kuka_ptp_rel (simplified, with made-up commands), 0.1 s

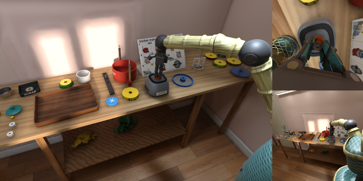R joints 143 -8 -3 69 8 -75 148, 878 -147 155, -1 0 -100, 53 -84 0, 27. Torso joints 402. Base. Camera 339 680 816, 51 -57 -65, -73 -68 2

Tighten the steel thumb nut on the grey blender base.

GRIP(44.6)
